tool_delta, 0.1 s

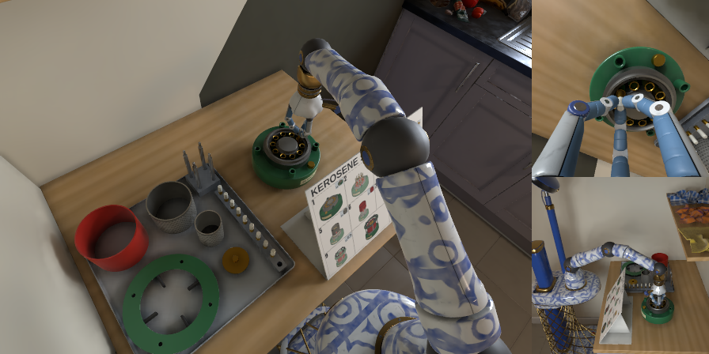R 141 655 591, 2 100 1, -73 2 -68, 6, tips 0 -11 145, 10 6 145, -10 6 145. Base. Camera 1636, 4 84 54, 100 -5 0

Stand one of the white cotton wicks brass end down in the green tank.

R500500506500500500494t500509495i490494494m510494494 B500500500
